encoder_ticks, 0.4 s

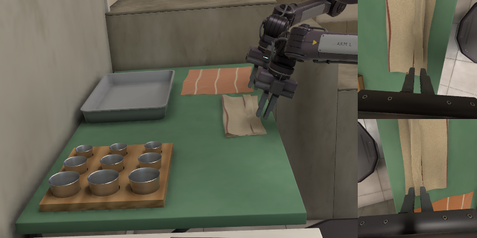R joints -11 37 -34 123 -26 -74 -17, 356 -135 52, 37 0 -93, 93 0 37, 11. L joints -7 41 -36 123 -34 -72 -6, 355 139 51, 38 -1 -93, -93 0 -38, 11. Torso joints 836. Base. Camera 485 1456 556, 8 -93 -36, -100 -5 -8
1926,2473,1662,3444,1754,1211,1858,11,1968,2512,1639,3445,1658,1234,1982,11,836,0,0,2048

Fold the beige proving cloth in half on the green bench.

1876,2147,1921,3368,1518,1058,1716,7,1904,2117,1970,3351,1261,1056,1907,7,836,0,0,2048
